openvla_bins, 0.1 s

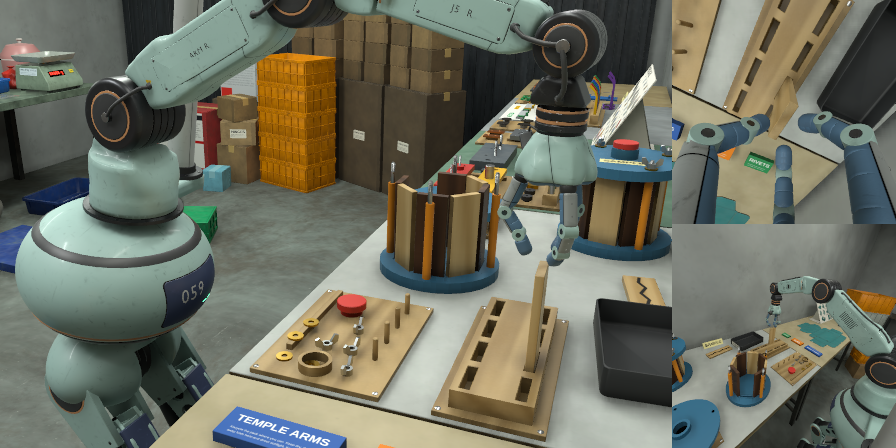R 267 30 869, -1 94 34, 92 13 -36, 33, tips 0 -25 146, 21 12 147, -21 12 146. Base. Camera 516, 0 -94 -33

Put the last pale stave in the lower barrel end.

129 134 130 128 127 129 58 128 128 128 128 128 128 128 128 128 128 128 128
